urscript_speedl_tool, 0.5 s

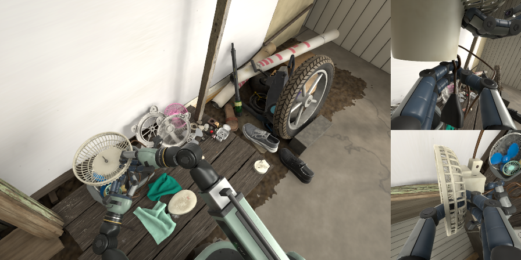R -182 726 362, -88 47 13, 46 88 -5, 0, tips 0 7 138, 12 19 149, -12 18 149. L -175 829 375, 19 -21 96, 95 -21 -23, 0, tips 0 5 143, 12 -1 145, -12 1 144. Camera 1340, 7 82 56, 100 -8 0

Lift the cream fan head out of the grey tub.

speedl(in_tool([0.000, 0.000, 0.000, 0.00, 0.00, 0.00]), a=5) # right
rq_move(255) # right
set_thumb([0.000, 0.000, 0.000]) # right
set_index([0.000, 0.000, 0.000]) # right
set_middle([0.000, 0.000, 0.000]) # right
speedl(in_tool([-0.003, 0.005, -0.011, 0.00, 0.00, 0.00]), a=5) # left
rq_move(216) # left
set_thumb([0.000, 0.091, 0.047]) # left
set_index([0.000, -0.087, 0.034]) # left
set_middle([0.000, -0.086, 0.034]) # left
